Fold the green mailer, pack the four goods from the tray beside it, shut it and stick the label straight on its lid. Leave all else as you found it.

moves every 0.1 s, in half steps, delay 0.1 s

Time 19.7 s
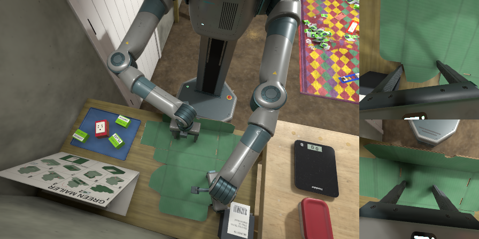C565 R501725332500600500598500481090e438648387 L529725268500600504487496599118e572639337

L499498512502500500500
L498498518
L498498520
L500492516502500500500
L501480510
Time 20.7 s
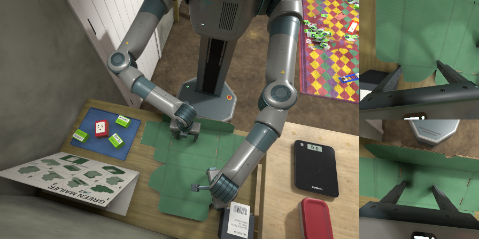C565 R501725332500600500598500481090e438648387 L529717271499600508487492599119e578634335

L504440520512504503500
L506440525512504503500
L506440525512504505500
L507442527512504505500
L507444529511506507500
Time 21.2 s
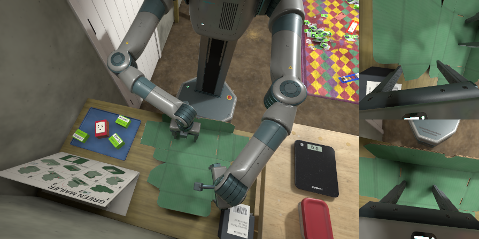C565 R501725332500600500598500481090e438648387 L530704275497599515490485598119e581628334

L509444531510506505500
R498526504498500500500 L509446533510506505500
R498526504488500503500 L511448535510506505500
R498526504478500504500 L512448537509508507500
R498526504469500505500e485516513 L515442550509510507500e557470495
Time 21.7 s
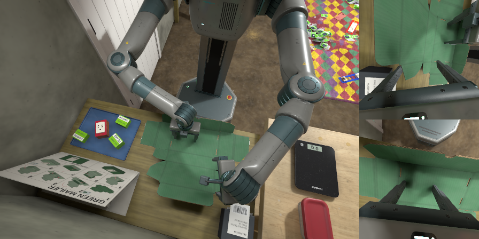C565 R501725332499600498598500481090e437648388 L532692281494597523495477597119e590622332

R498526504465500507500e476522522 L520436564507512507500
R498528504465500507500 L521442570505514507500
R498528504465500507500 L522454568503514506490
R498528504467500505500 L520466560501512506500
R498528504467500505500 L519474556501512506490
